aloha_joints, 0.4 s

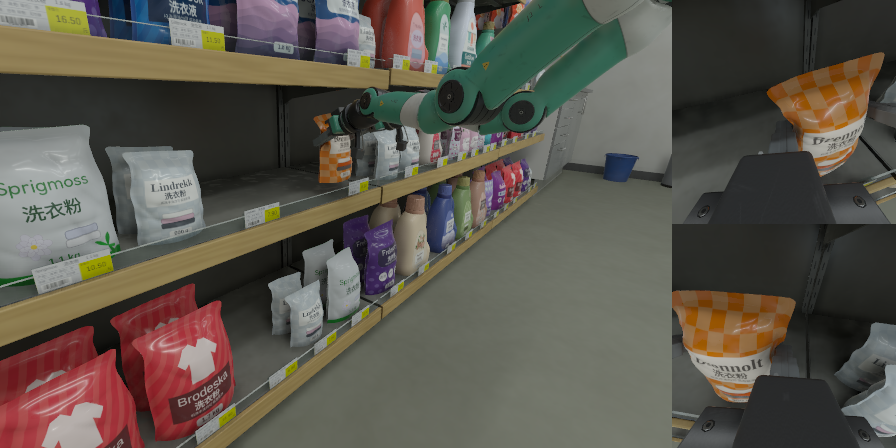R joints -7 35 66 -4 -36 4, 651 -130 681, 90 7 -43, 8 -100 1, 0. L joints -19 42 51 -12 -29 12, 652 -2 681, 88 -20 -43, -23 -97 -1, 0. Torso joints 12. Base. Camera -6 732 807, 59 -73 -35, -77 -63 2
[-0.335, 0.735, 0.894, -0.205, -0.514, 0.217, 0.00, -0.121, 0.602, 1.150, -0.066, -0.632, 0.063, 0.00, 0.012, 0.000, 0.000, 0.000]

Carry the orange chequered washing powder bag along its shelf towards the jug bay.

[-0.369, 0.842, 0.549, -0.352, -0.277, 0.387, 0.00, -0.085, 0.600, 1.026, -0.030, -0.499, 0.031, 0.00, 0.012, 0.000, 0.000, 0.000]
